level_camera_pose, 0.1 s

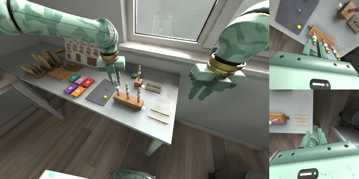R 230 265 205, -1 100 0, 99 1 -14, 26. L -98 310 342, 0 100 1, 100 0 1, 22. Base. Camera 477, 0 74 67, 100 0 0
R557566301499600500599501486026 L475578335500600501600500501022 B500500500

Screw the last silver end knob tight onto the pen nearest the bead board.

L476577336500600501600500502007
